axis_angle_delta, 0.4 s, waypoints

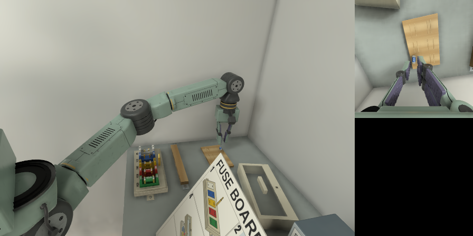R 881 63 71, -1 0 -100, -82 57 1, 16. Base. Camera 317 -375 524, 52 72 -46, 81 -58 2

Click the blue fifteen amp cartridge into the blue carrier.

position: 0.1 0.1 -4.0; rotation: -0.64 -0.65 -0.40 1.0
base: 0.0 0.0 0.0
